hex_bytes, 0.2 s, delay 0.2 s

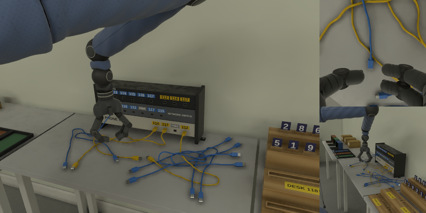R -209 537 934, 6 100 -6, 91 -3 41, 27, tips 0 -25 159, 15 24 160, -15 24 160. Base. Camera 624, -1 39 92, 100 4 0

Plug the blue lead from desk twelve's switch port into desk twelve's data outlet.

80A7FE8927EE8127EBD26800800800800800800800800800800800800
